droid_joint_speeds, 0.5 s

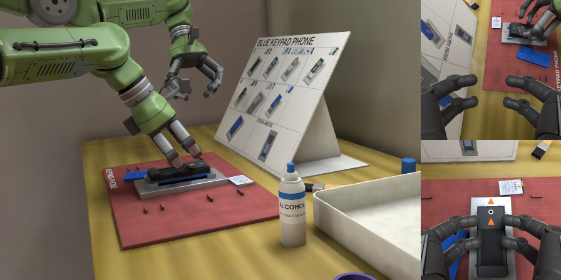R joints -33 -23 58 55 139 78 -72, 512 -10 53, 49 -3 -87, -7 -100 0, 30, tips 18 -23 130, 18 23 131, -18 22 130, -18 -22 131. L joints 13 28 30 35 75 -125 34, 616 189 148, -1 -53 -85, -100 1 0, 38, tips 18 27 130, 18 -27 131, -18 -27 130, -18 27 130. Torso joints 797. Camera 275 -785 275, 34 91 -22, 93 -36 -8

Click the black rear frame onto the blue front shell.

[0.00, 0.03, -0.06, -0.03, 0.01, -0.07, 0.05, 0.77, 0.000, 0.007, 0.001, 0.000, -0.003, 0.001, 0.000, 0.000, 0.002, 0.000, -0.001, 0.000, 0.00, 0.01, -0.01, 0.00, 0.00, 0.00, 0.00, 0.70, 0.000, 0.000, 0.000, 0.000, 0.000, 0.000, 0.000, 0.000, 0.000, 0.000, 0.000, 0.000, 0.000]
